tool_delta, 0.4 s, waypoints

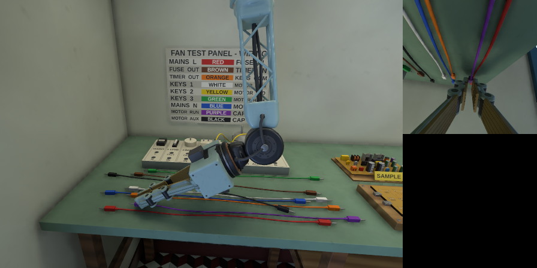R -147 376 484, -87 50 5, -6 0 -100, 11. Base. Camera 416, 0 36 93, 100 -1 0

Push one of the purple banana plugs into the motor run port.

R447488398481521465489 B500500500
